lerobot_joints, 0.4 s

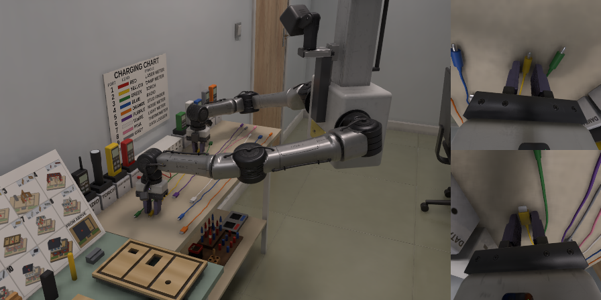R joints 59 54 -61 100 74 -97 156, 520 -332 13, -1 0 -100, -91 42 1, 22. L joints 80 5 -77 31 70 -88 92, 724 142 16, 3 8 -100, 92 -40 0, 24. Torso joints 192. Base. Camera 667 1362 768, -14 -90 -41, -99 16 0
{"right_j1.pos": 59.3, "right_j2.pos": 54.0, "right_j3.pos": -60.8, "right_j4.pos": 100.3, "right_j5.pos": 73.6, "right_j6.pos": -96.7, "right_j7.pos": 155.9, "right_grip.pos": 23, "left_j1.pos": 79.9, "left_j2.pos": 5.5, "left_j3.pos": -77.5, "left_j4.pos": 31.5, "left_j5.pos": 70.0, "left_j6.pos": -87.7, "left_j7.pos": 91.7, "left_grip.pos": 25, "t1.pos": 191.6, "forward.pos": 0.0, "left.pos": 0.0, "turn_left.pos": 0.0}

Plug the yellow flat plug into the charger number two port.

{"right_j1.pos": 59.3, "right_j2.pos": 54.0, "right_j3.pos": -60.8, "right_j4.pos": 100.2, "right_j5.pos": 73.6, "right_j6.pos": -96.8, "right_j7.pos": 155.9, "right_grip.pos": 0, "left_j1.pos": 80.0, "left_j2.pos": 5.3, "left_j3.pos": -77.4, "left_j4.pos": 31.2, "left_j5.pos": 70.0, "left_j6.pos": -87.7, "left_j7.pos": 91.6, "left_grip.pos": 0, "t1.pos": 191.6, "forward.pos": 0.0, "left.pos": 0.0, "turn_left.pos": 0.0}
